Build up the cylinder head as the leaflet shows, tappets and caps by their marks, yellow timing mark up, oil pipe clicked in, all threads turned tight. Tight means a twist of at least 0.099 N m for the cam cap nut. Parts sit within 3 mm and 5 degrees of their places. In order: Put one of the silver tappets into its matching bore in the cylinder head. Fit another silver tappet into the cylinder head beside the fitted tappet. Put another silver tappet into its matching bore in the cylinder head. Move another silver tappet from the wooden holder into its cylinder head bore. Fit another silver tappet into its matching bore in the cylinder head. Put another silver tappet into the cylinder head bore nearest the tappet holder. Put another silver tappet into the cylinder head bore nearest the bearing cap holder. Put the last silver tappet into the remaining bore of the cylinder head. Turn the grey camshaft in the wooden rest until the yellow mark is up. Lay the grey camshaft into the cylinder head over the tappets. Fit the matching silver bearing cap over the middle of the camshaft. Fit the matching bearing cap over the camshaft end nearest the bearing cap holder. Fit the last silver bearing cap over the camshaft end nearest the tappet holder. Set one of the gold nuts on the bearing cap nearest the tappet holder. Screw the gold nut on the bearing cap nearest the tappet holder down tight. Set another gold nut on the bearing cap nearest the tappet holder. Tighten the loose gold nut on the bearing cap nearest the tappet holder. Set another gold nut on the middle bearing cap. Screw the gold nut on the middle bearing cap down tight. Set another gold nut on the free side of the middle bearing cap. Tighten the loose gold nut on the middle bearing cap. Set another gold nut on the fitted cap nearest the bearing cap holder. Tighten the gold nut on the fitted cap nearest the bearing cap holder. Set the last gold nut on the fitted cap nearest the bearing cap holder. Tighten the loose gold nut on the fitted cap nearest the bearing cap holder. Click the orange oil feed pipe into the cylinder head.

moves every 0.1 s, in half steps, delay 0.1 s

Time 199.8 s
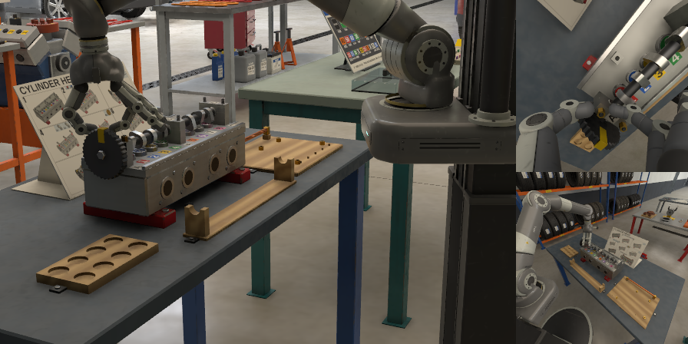C517 R414607674505600501597495523022t500476658i530625657m500521659r470622659e500508642

R484508484500530500500
R508500487500588500500
R506498487500608502500
R496498477500596502500
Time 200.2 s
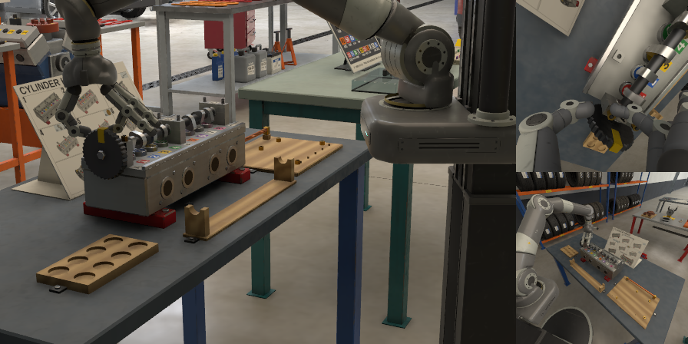C517 R411608673505600500599495490025t500476658i530625657m500524661r470622659e497513642

R509496471498530500500
R527494479500458500500m500490497
R523494515500418500500m500492497
R504496537500406500500m500498499
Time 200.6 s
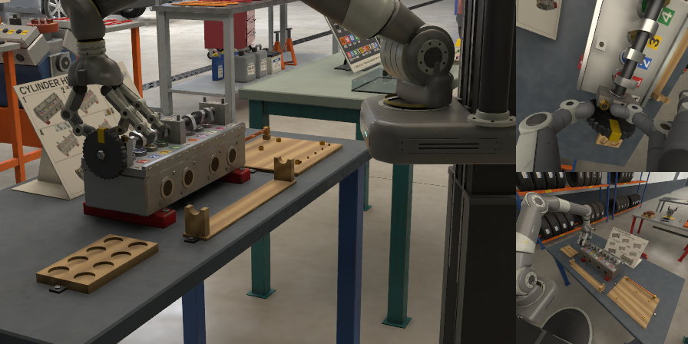C517 R415607669505600499599495487023t500476658i530625657m500522660r470622659e500510638

R475504523500424500500
R460508496500456500500m500502501
R482508484500522500500
R508502487500584500500
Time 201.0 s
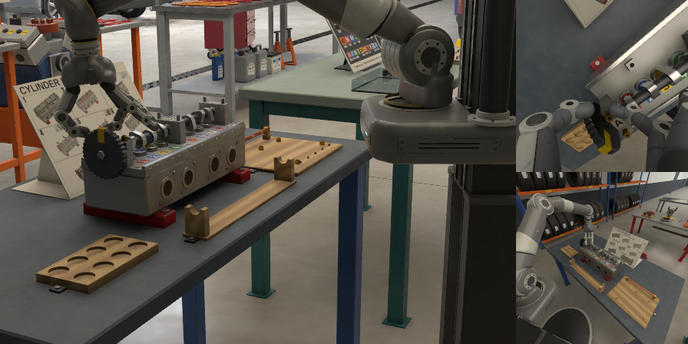C517 R410608673505600501595495530022t500476658i530625657m500521660r470622659e498511644

R507498489500608500500
R496500477500602500500
R508496469498538500500m500498499
R526494463498464500500e527460491
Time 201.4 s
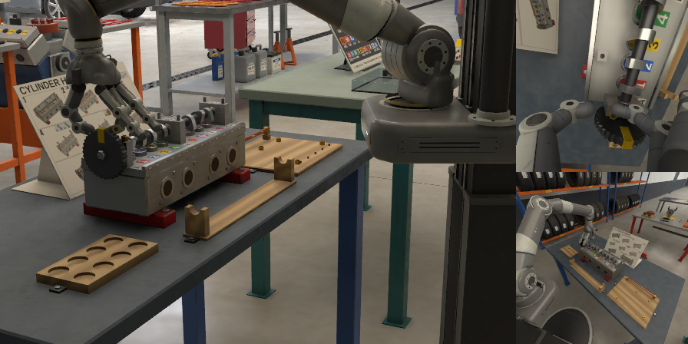C517 R412608674505600499592495462027t500476658i530625657m500526661r470622659e497514640

R521492490500420500500m500494498
R506496533500408500500m500497499
R498500538500438500500m500499500
R498500516
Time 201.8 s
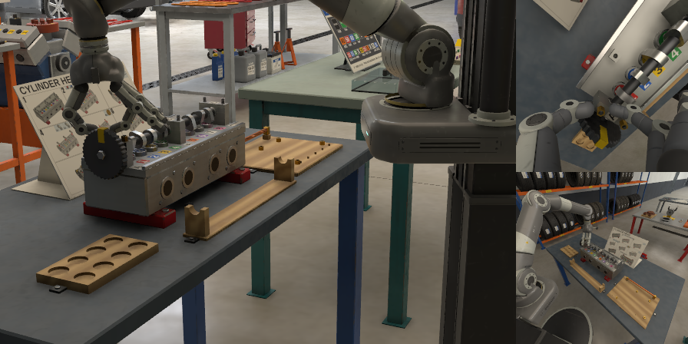C517 R415607674505600501598495518022t500476658i530625657m500521660r470622659e500508642

Rm500501500
hold
R498500502500498500500
R481504494500482500500
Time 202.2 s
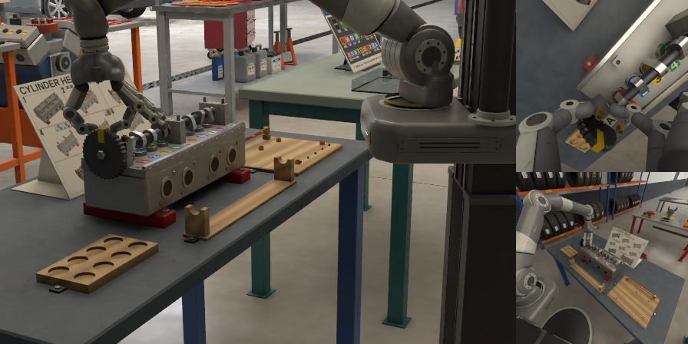C517 R415607675505600501597495522023t500476658i530625657m500522660r470622659e500508644

R464508484500474500500
R478508483500520500500
R504504486500578500500
R508498487500604502500
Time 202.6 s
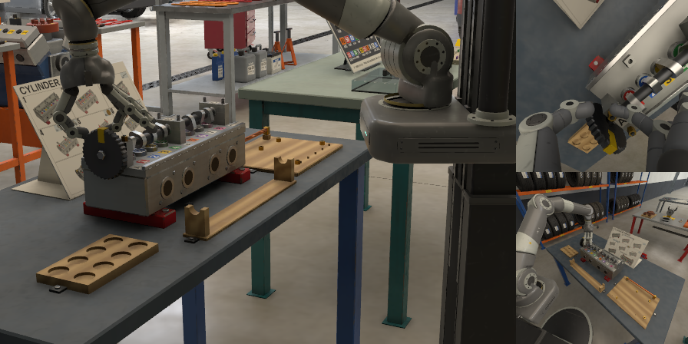C517 R410608673506600501599494515023t500476658i530625657m500523660r470622659e497512644

R496500479498604502500m500499500
R508496469498544500500
R527492461498470500500
R523492476500424500500m500498499
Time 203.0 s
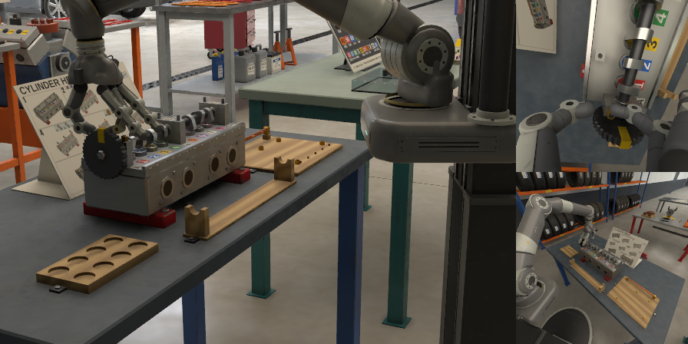C517 R413608673505600498595495468024t500476658i530625657m500523661r470622659e498513640

R506496523502406500500
R480504534500420498500m500499500
R461508510500446498500
R475508485500508500500m500501500
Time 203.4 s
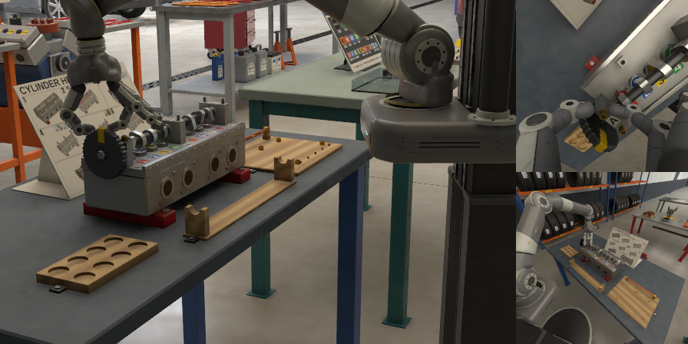C517 R412607674505600502595494529022t500476658i530625657m500521660r470622659e499509644

R504504484500576502500
R509498491500606502500
R498498482498608500500
R506496468498552500500
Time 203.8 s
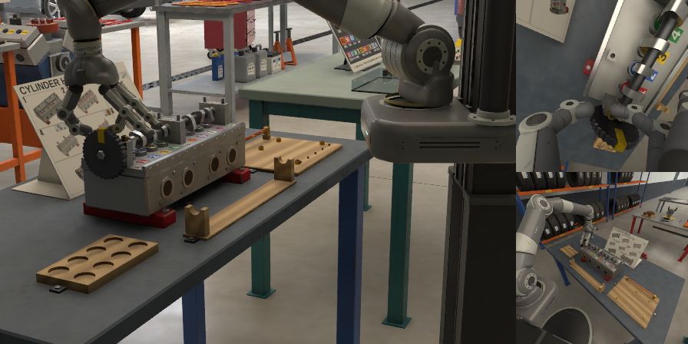C517 R411608675505600499594495466025t500476658i530625657m500524661r470622659e497514641

R525492460498476500500m500497499
R526496463500436500500
R513504493502430500500
R503506512500452500500
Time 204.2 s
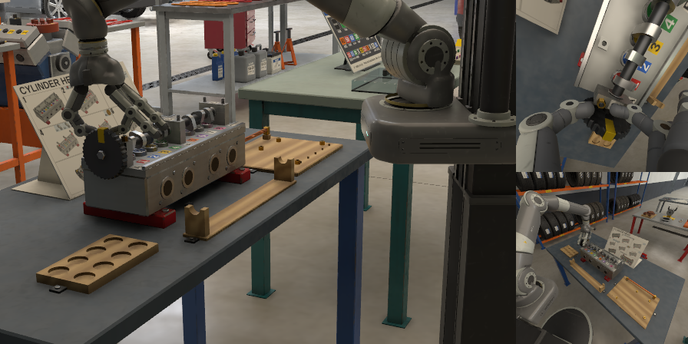C517 R415608668505600500600495495023t500476658i530625657m500522660r470622659e500509638

R501504512
R502500500500498500500
hold
R498500502500500500500
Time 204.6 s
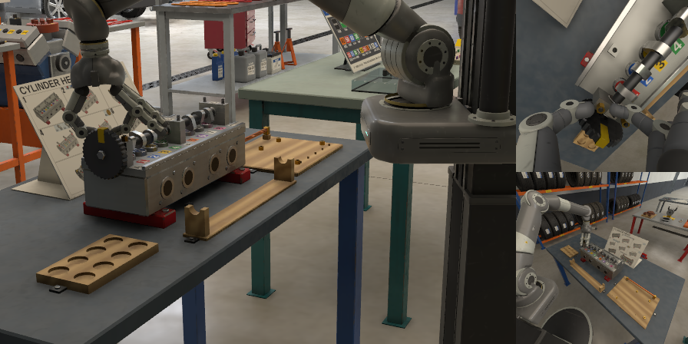C517 R415608670505600501599495510023t500476658i530625657m500522660r470622659e501508640

R481500508500478500500
R460500514500448500500
R471500511500486500500
R498502498500560500500m500499500
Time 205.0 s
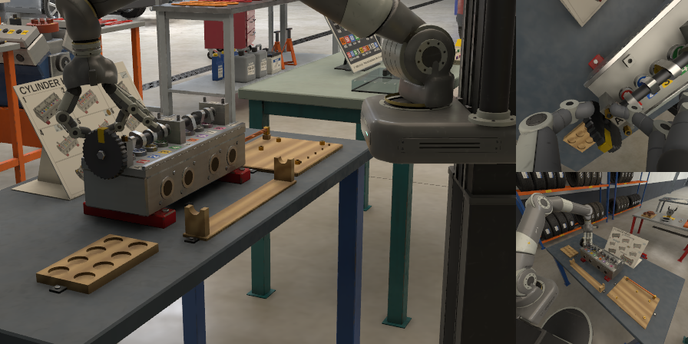C517 R410608673505600502595495530023t500476658i530625657m500522660r470622659e498511643

R508500487500600500500
R498498480500608500500
R503496470498560500500
R522492462498482502500
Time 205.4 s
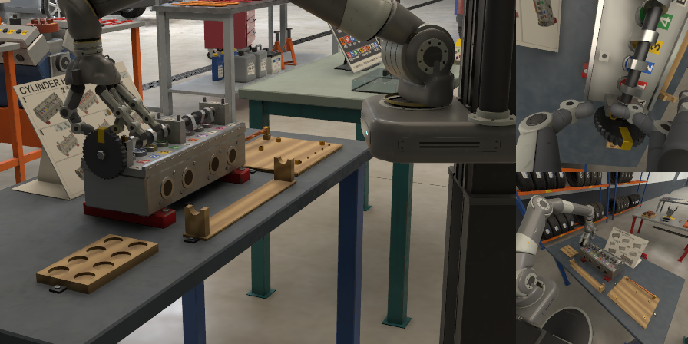C517 R411608675506600499593495463025t500476658i530625657m500524661r470622659e497514641

R526494463498438502500
R515502492502428500500m500497499
R503508512502448498500m500499500
R499506512500480498500
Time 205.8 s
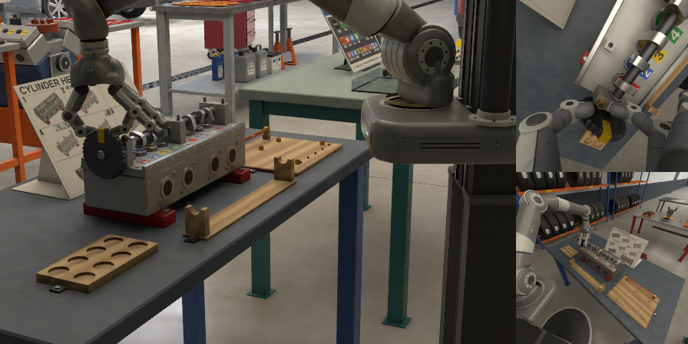C517 R415608669505600500600495505022t500476658i530625657m500522660r470622659e501508639

R502500502
hold
R500500500
hold
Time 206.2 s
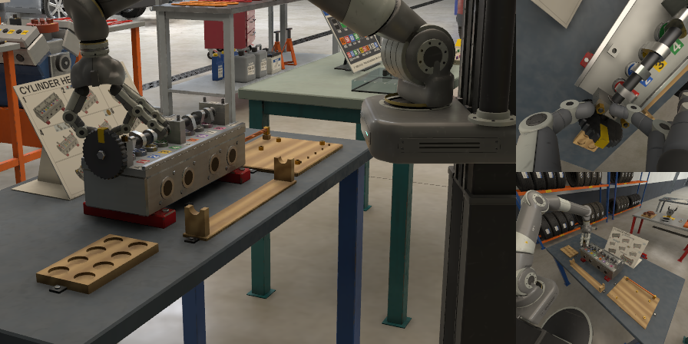C517 R415608671505600501599495509022t500476658i530625657m500521660r470622659e501508640

Rt500505500m500495500r500502498
R500500498
Rm500495500
R500500498t500504500m500495500r500503497
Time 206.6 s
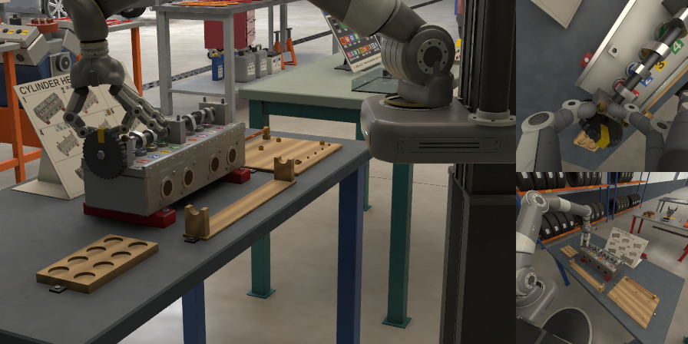C517 R415608670505600501599495509015t500479658i530625657m500518660r470621660e500508640

Rt500498500m500495500
Rt500498500m500495500
Rt500502498i500499501m500495497r500503497
Rt500509495i500493506m500488492r500500499
Rt500513493m500482488r500496503
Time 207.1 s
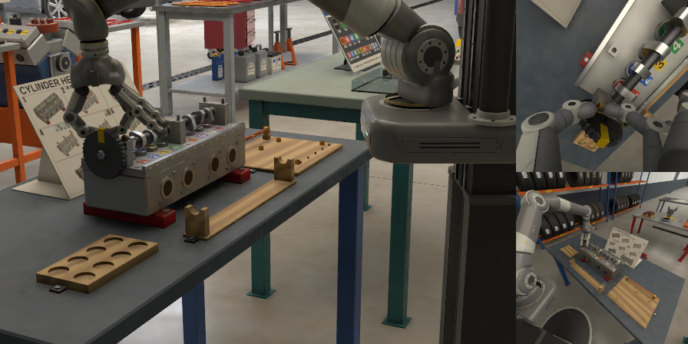C517 R415608670505600501599495509010t500480658i530624657m500513660r470620661e501508640

Rt500508496i500493506m500488493r500493506
R500498500500506500500t500506498i500492506m500491496r500493505
R500498498500532500500i500492506r500495503
R500500498500556500500i500492506m500490495
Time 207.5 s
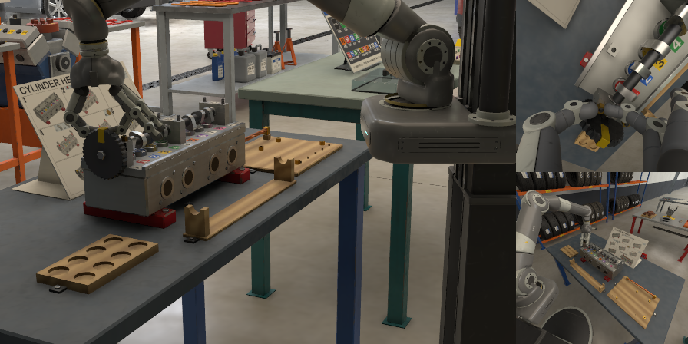C517 R415608670505600500600495504008t500482657i530615665m500513660r470611668e500508640

R500500498500566500500t500507497i500492505m500489494r500495503e499506492
R500500500500568500500t500508496i500492505m500486492r500493504
R500500500500566500500t500509495i500493504m500484490r500493504
R500500498500562500500t500510495i500493504m500482489r500494503e497516473
